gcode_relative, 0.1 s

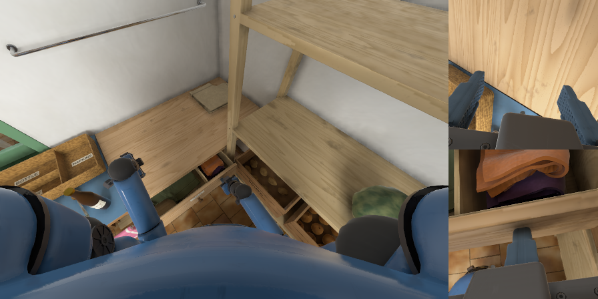R 418 7 741, 53 42 -74, 62 -79 0, 0. L 412 410 950, 46 35 -82, -65 -50 -57, 93. Base. Head 0 58. Camera 98 -1 1592, 53 0 -85, 0 -100 0

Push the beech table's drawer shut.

T1 G91 G1 X7.3 Y5.6 Z-0.3 A0.5 B-0.7 C0.0 S0.0
